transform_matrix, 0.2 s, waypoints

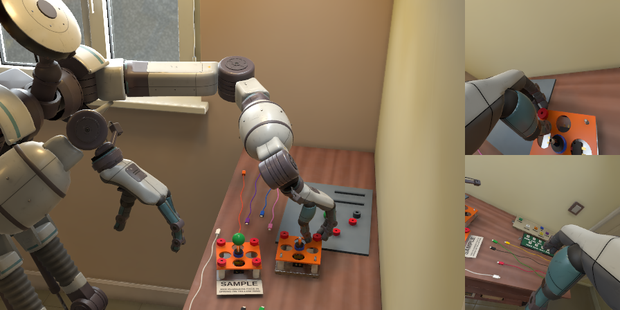R 618 -331 318, 0 0 -100, 100 0 0, 119, tips 21 -14 152, 30 130 154, 6 130 155. L 854 161 74, 1 -1 -100, -64 -77 0, 27, tips 22 -34 153, 33 -82 155, 9 -82 155. Base. Camera 1216 -1279 1059, -35 82 -45, 92 40 1
right matrix: 0.001 1.000 0.000 0.618 1.000 -0.001 -0.002 -0.331 -0.002 0.000 -1.000 0.318; gripper: 0.119; thumb: 0.021 -0.014 0.152; index: 0.030 0.130 0.154; middle: 0.006 0.130 0.155
left matrix: 0.766 -0.643 0.011 0.854 -0.643 -0.766 -0.008 0.161 0.013 -0.001 -1.000 0.074; gripper: 0.027; thumb: 0.022 -0.034 0.153; index: 0.033 -0.082 0.155; middle: 0.009 -0.082 0.155
base: 0.000 0.000 0.000

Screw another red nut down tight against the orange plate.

right matrix: 0.001 1.000 0.000 0.618 1.000 -0.001 0.000 -0.331 0.000 0.000 -1.000 0.319
left matrix: 0.999 0.046 -0.007 0.856 0.046 -0.999 0.011 0.162 -0.006 -0.011 -1.000 0.074; gripper: 0.025; thumb: 0.021 -0.036 0.153; index: 0.034 -0.081 0.155; middle: 0.009 -0.081 0.154
